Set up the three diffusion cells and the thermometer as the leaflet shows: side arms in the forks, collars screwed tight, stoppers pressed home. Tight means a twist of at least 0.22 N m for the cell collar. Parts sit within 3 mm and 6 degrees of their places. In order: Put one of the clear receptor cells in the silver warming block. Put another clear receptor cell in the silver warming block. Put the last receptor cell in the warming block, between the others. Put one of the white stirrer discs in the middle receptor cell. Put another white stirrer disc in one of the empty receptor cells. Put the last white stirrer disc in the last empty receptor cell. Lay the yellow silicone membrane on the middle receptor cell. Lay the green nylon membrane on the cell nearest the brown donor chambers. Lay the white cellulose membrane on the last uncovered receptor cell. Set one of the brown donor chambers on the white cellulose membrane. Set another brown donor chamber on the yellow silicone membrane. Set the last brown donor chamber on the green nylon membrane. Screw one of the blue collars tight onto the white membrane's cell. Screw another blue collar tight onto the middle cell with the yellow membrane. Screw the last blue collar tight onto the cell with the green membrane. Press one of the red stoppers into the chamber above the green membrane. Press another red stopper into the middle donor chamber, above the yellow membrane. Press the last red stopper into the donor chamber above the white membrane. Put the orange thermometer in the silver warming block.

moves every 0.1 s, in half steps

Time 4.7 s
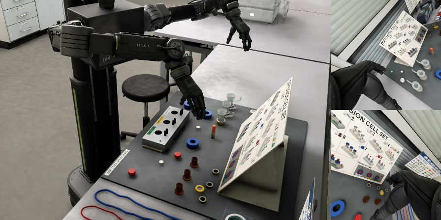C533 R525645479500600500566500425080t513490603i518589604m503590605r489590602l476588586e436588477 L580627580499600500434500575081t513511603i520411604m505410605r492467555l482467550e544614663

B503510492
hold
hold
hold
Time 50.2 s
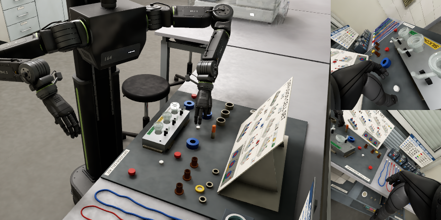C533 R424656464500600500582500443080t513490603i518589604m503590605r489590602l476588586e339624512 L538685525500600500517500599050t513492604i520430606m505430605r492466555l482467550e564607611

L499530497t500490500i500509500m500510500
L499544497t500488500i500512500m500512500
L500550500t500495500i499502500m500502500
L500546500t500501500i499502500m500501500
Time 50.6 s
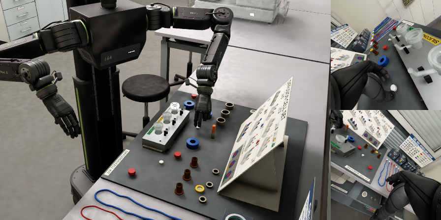C533 R424656464500600500582500443080t513490603i518589604m503590605r489590602l476588586e339624512 L538690525500600500517500599030t513482605i520440606m505440605r492466555l482467550e564611609

L499538502498500499500t500497500i500503500m500503500
L499524502t500494499i500506499m500506499l500500499
Lt500498500i500503500m500502500l501500500
Lt500497499i500502499m500502499
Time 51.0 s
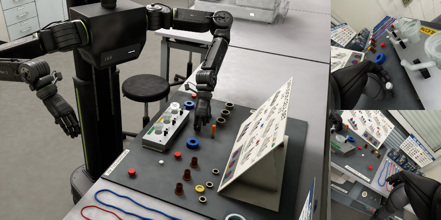C533 R424656464500600500582500443080t513490603i518589604m503590605r489590602l476588586e339624512 L538695525500600500517500599024t513479604i520443605m505443605r492466555l482467550e564614609

Lt500500501i500499500m500500501
L499500502
Lt500501500
Lt500497500i500502501m500503500
Lt500494499i500504500m500506499
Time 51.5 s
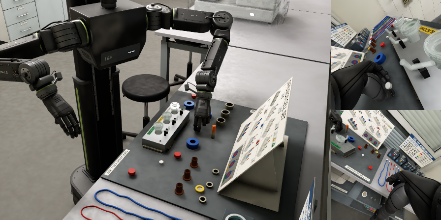C533 R424656464500600500582500443080t513490603i518589604m503590605r489590602l476588586e339624512 L538695525500600500517500599022t513478605i520443606m505444606r492466555l483467550e564614609

Lt500495500i500505500m500506499
Lt500495500i500506500m500506500
Li500505500m500505500
Lt500496500i500506500m500501500
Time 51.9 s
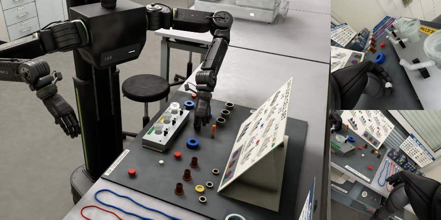C533 R424656464500600500582500443080t513490603i518589604m503590605r489590602l476588586e339624512 L538695525500600500517500599012t513474605i520450606m505449606r492466555l483467550e564614609

Lt499500500i500506500m500499500
Li500506500
Lt500496499i500502499m500503499
Lt501490497i499502498m500505498r500500499l500500499
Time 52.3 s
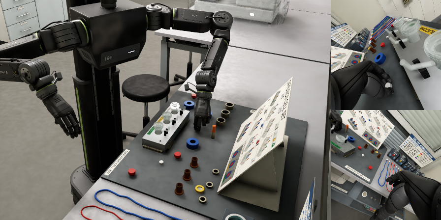C533 R424656464500600500582500443080t513490603i518589604m503590605r489590602l476588586e339624512 L538695525500600500517500599011t512474605i520453606m506449606r492466555l483467550e564614609

L499496502r500500497l500500498
L497474501t502489497i499502499
L491446501500502500500i499504499m499505498l500500498e503462503
L475414499500506500500r500500498l500500498
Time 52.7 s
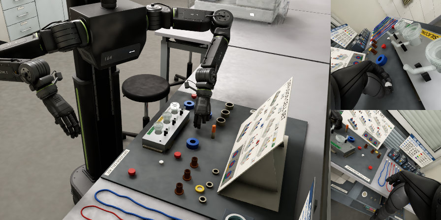C533 R424656464500600500582500443080t513490603i518589604m503590605r489590602l476588586e339624512 L537691525500600500517500599009t513472604i520452605m505449606r492466552l482467548e564613609

L453394500500510500500t500491497r500500498
L426392499500512500500r500500498l500500498
L403402499502514501500t500490497i499505498m500507497r500500498
L384422497502514501500t500489497i499506498r500500498l500499498e493466459
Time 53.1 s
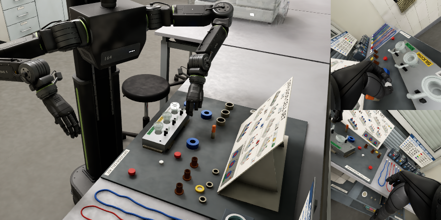C533 R424656464500600500582500443080t513490603i518589604m503590605r489590602l476588586e339623512 L527676524500600500523500597008t513471604i520453605m505449606r492466550l482467546e564604609

L372444497502514501500r500500498e493472442
L378470497499512502500t501488496l500499498
L394492498499508502500m500507497r499499499
L428506500l500499499
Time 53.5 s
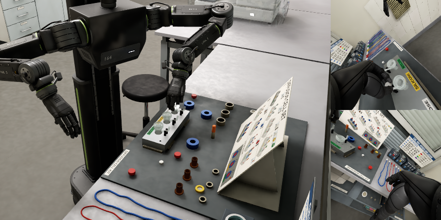C533 R424656464500600500582500443080t513490603i518589604m503590605r489590602l476588586e339624512 L509671523500600500528500596008t513471604i520454605m505449606r492466548l482466544e563602600

L460512500
L482510502
Lr500499499
hold
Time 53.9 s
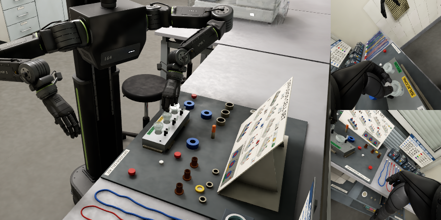C533 R424656464500600500582500443080t513490603i518589604m503590605r489590602l476588586e339624512 L505672523500600500529500596008t513471604i520454605m505449606r491465548l482465543e562604596

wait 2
L497506503
L494514504
L494520504
L497522503
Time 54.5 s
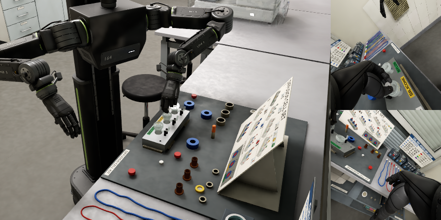C533 R424656464500600500582500443080t513490603i518589604m503590605r489590602l476588586e339624512 L505674523500600500529500596008t513471604i520454605m505449606r491464547l482465543e562606596

L499516502
L499510504
hold
hold
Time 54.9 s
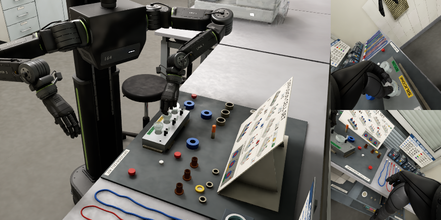C533 R424656464500600500582500443080t513490603i518589604m503590605r489590602l476588586e339624512 L505676523500600500529500596008t513471604i520454605m505449606r491464547l482465543e562607596

hold
Lt500492498i499503499m500506498
Lt500497499i500501499m500502499
Lt500501500i500499500m500499500
Lt500501500i500499500m500499500
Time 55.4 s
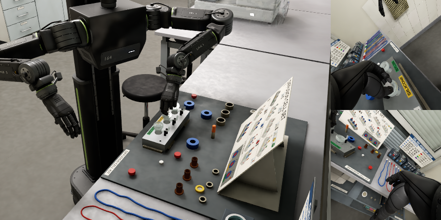C533 R424656464500600500582500443080t513490603i518589604m503590605r489590602l476588586e339624512 L504676523500600500529500596010t513472604i520453605m505448606r491464547l482465543e562607596

Lt500502500i500498500m500498500
Lt500502500i500497500m500498500
Lt500506500i500492500m500494500r500500501l500500501
Lt500513500i500486500m500490499r500501504l500501503
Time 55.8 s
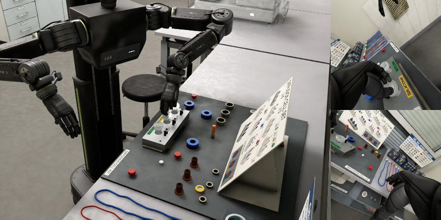C533 R424656464500600500582500443080t513490603i518589604m503590605r489590602l476588586e339624512 L504676523500600500529500596015t513475604i520449605m505445606r491464547l482465543e562607596

Lt500516499i500484500m500488499r500501503
Lt500510500r500501505l501502503
Lr500501504l501501503
Lr500501504
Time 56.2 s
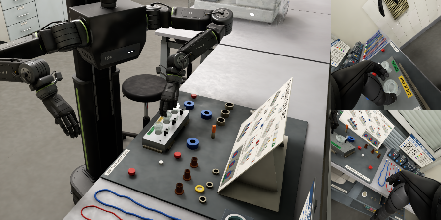C533 R424656464500600500582500443080t513490603i518589604m503590605r489590602l476588586e339624512 L504676523500600500529500596043t513488604i520434605m505433605r492466553l482467547e562607596

L503496503r500500502
L516482508r500500502l500500502
L537468515
L572468530
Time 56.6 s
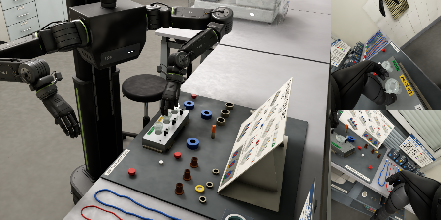C533 R424656464500600500582500443080t513490603i518589604m503590605r489590602l476588586e339624512 L506675524500600500529500596043t513488605i520433605m505433605r492466555l482467550e563606598

L604476542500498500500e510458601
L629488550500496500500
L641496552500494500500e501486617
L645504552500494500500e497510616
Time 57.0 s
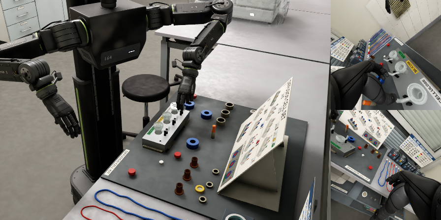C533 R424656464500600500582500443080t513490603i518589604m503590605r489590602l476588586e339624512 L523672530500600500528500596043t513488605i520433605m505433605r492466556l482467550e564601614

L647508553500494500500
L648512551501494498500
L646514548501494498500
L648516544501494498500
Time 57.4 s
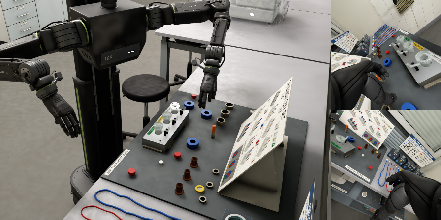C533 R424656464500600500582500443080t513490603i518589604m503590605r489590602l476588586e339624512 L546674538500600500524500597043t513488605i520433605m505433605r492466556l482467550e563604629

L648518542501494498500
L649520541501492498500
L648522536
L651524531501494498500e502516488
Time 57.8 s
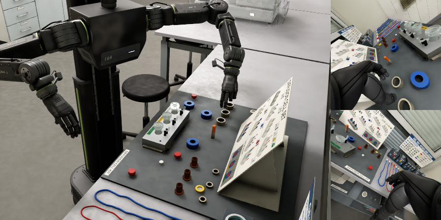C533 R424656464500600500582500443080t513490603i518589604m503590605r489590602l476588586e339624512 L568677543500600500521500598043t513488605i520433605m505433605r492466556l482467550e562608634

L651524522501494498500e509516469
L651524512501494498500
L647526499501494498500
L631524483
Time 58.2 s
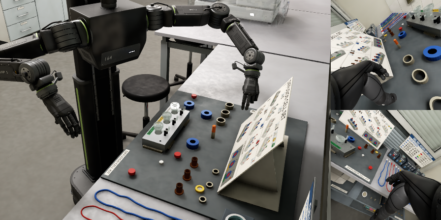C533 R424656464500600500582500443080t513490603i518589604m503590605r489590602l476588586e339624512 L591680546499600501518499598043t513488605i520433605m505433605r492466556l482467550e563611628

L608522471
L570520472499498497500
L536518481
hold
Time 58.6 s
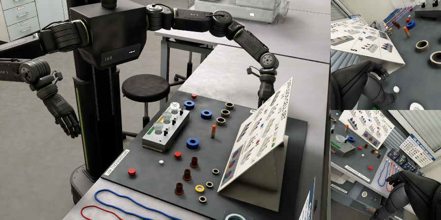C533 R424656464500600500582500443080t513490603i518589604m503590605r489590602l476588586e339624512 L605684542499600500517500599043t513488605i520433605m505433605r492466556l482467550e564616616

hold
L498502499
hold
hold
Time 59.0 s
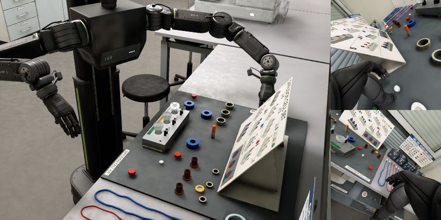C533 R424656464500600500582500443080t513490603i518589604m503590605r489590602l476588586e339624512 L606685542500600500517500599043t513488605i520433605m505433605r492466556l482467550e564617615

hold
L498514499t500497500i500503500m500502500
L498530499t500495500i500505500m500505500
L498544499t500495500
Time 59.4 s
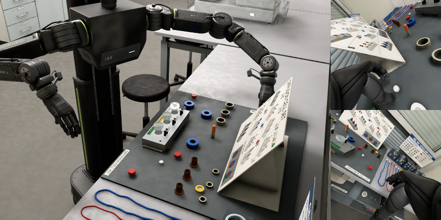C533 R424656464500600500582500443080t513490603i518589604m503590605r489590602l476588586e339624512 L606687541500600500517500599039t513486605i520436605m505435605r492466556l482467550e564618614

L498550499t500495500i500505500m500504500
L497546501t500496500i500505500m500504500e499522478
L497540501t500496500m500504500
L497524501498500499500t500496499i499501500m500502500r500500499
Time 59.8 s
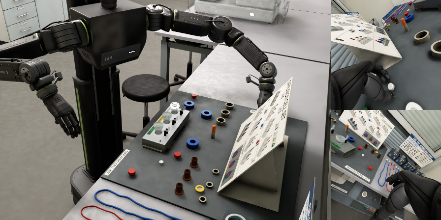C533 R424656464500600500582500443080t513490603i518589604m503590605r489590602l476588586e339624512 L606694541500600500517500599028t513481605i520442605m505440605r492466556l482467550e564621612

L497514501t500499500i500501500m500501500
Lt500497500i500502500m500501500
Lt500494499i500504499m500503499r500500499l500500498
Lt500499500i500501500m500501500r500500501l501500500
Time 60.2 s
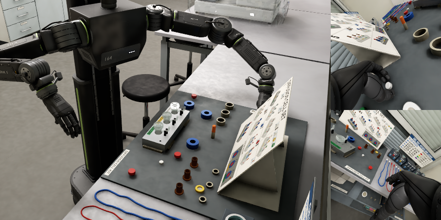C533 R424655464500600500582500443080t513490603i518589604m503590605r489590602l476588586e339624512 L605695541500600500517500599023t513478604i520444605m505442605r492466555l482467550e564622611

Lt500501500i500499500r500500501l500500501
Ll500500501
hold
Lt500497500i500504500m500504500
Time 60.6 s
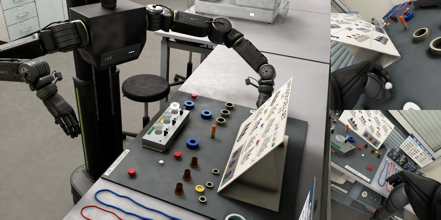C533 R424656464500600500582500443080t513490603i518589604m503590605r489590602l476588586e339624512 L605696541500600500517500599023t513478604i520443605m505443605r492466556l482467550e564622611

hold
Lt500496500m500504500
Lt500496500i500504500m500504500
Li500504500m500504500
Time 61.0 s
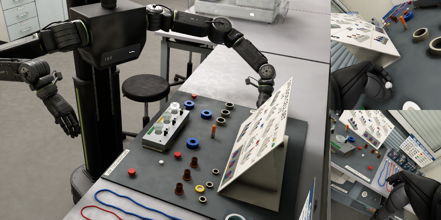C533 R424656464500600500582500443080t513490603i518589604m503590605r489590602l476588586e339624512 L605695541500600500517500599016t513476605i520448605m505448605r492466556l482467550e564622611

Lt500495500i500504500m500504500
Lt500494500i500505500m500504500
Li500504500m500505500
Lt499498499i500505500m500499500
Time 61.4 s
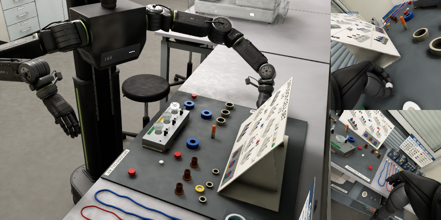C533 R424656464500600500582500443080t513490603i518589604m503590605r489590602l476588586e339624512 L605695541500600500517500599011t513475606i520453605m505451606r492466556l482467550e564622611

Lm500499500
Lt500490497i499502499m500503498r500500499
Lt501485496i499503498m500506498r500500498l500500498
Lt501482495i498504498m499507497r500500497l501500498
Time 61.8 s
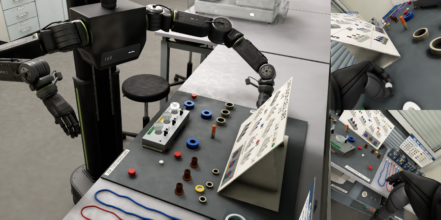C533 R424656464500600500582500443080t513490603i518589604m503590605r489590602l476588586e339624512 L605695541500600500517500599009t513474605i520454605m506451605r492466554l482467549e564622611

hold
L499492510t501485496r500500498l501500498
L498478529i499506498m500507497r500500498
L480460544500504500500t501488497i499506498r500500498l500500498
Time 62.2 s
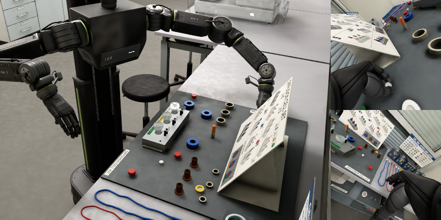C533 R424656464500600500582500443080t513490603i518589604m503590605r489590602l476588586e339624512 L605694543500600500517500599008t513472605i520453605m505450605r492467552l483467547e564622613

L445446553500510500500t500490497i499505498m500506497r500500498l500500498
L409442546500514500500r500500498
L382444534499520502500t501488496m500507497r500500498l500500498
L365448520499522502500t501486496i499505498r500500498e489460579
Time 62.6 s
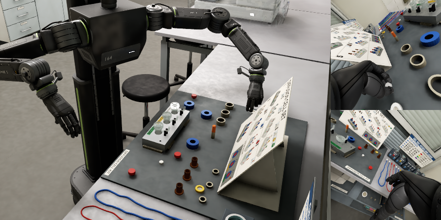C533 R424655465500600500582500443080t513490603i518589604m503590605r489590602l476588586e339624512 L593686550501600500524500597009t513473605i520453605m505450605r492467550l482467545e563615627

L357454508499524502500r500499498l500499498
L354458499501526503500i499506498m500508497
L353462494501528503500
L352464492501528503500r500499499l500499499
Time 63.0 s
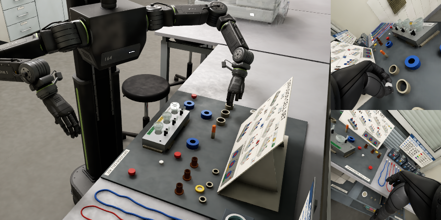C533 R424656464500600500582500443080t513490603i518589604m503590605r489590602l476588586e339624512 L572680549501600500536500593008t513473605i520454605m506450606r492466548l482466543e561611636

L354468488499528502500
L352470485499528502500
L353470483499528502500e504486484
L354472482499528502500r499499500e508484473
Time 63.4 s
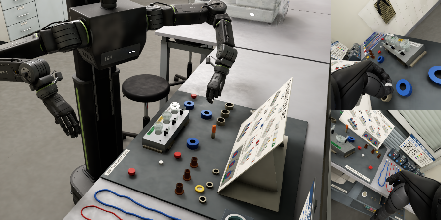C533 R424656464500600500582500443080t513490603i518589604m503590605r489590602l476588586e339624512 L550676547501600500549500587007t513472605i520455605m506450606r492465547l482465543e561609637

L352474481499528502500e510480459
L352476481501526503500i500501499m499510495e513478445
L352478479501524503500
L361484480501518503500
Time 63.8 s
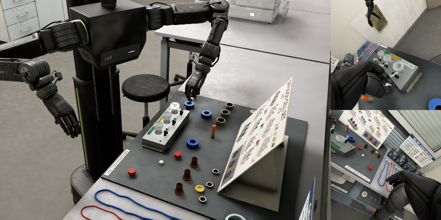C533 R424655464500600500582500443080t513490603i518589604m503590605r489590602l476588586e339624512 L528672544501600501560499580006t514472605i520456604m506450606r491464547l482465543e563606630

L377492481499512502500
L405498485
L441506492499504502500t498487496i499501500m499509496
L469508497
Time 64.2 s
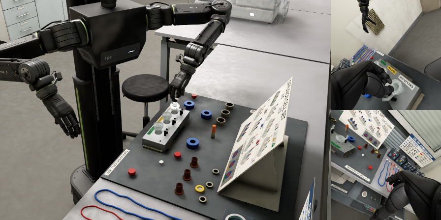C533 R424656464500600500582500443080t513490603i518589604m503590605r489590602l476588586e339624512 L514672541500600501563499577006t514472605i520456604m505450606r491464547l482465543e564604620

hold
hold
hold
hold
L497508503
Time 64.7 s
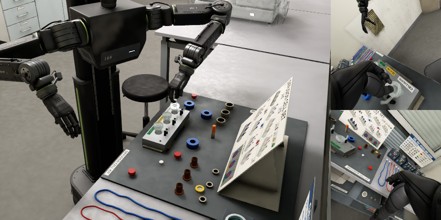C533 R424656464500600500582500443080t513490603i518589604m503590605r489590602l476588586e339624512 L513673541500600501564500577006t514471605i519455604m505450606r491464547l482465543e564605619

L494514504
L494522506
L496522505t497488496
L497518503
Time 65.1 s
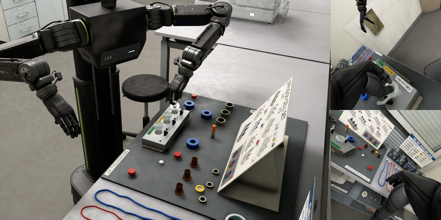C533 R424656464500600500582500443080t513490603i518589604m503590605r489590602l476588586e339624512 L512676542500600501564500577006t513471605i519456604m505450606r491464547l482465543e564606618

hold
L499504502
hold
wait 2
Rr500499500
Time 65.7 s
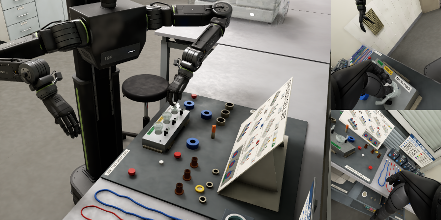C533 R424656464500600500582500443080t513490603i518589604m503590605r489590602l476588586e339624512 L512677542500600501564500577006t513471605i519456604m505449606r491464547l482465543e564607618

Ri501500500m501500500r500483501l501493503 Li501500500m500510495
Ri502500500r501456489l503469505
Rm502500500r502447464l506449489
Rr502463455l505454465
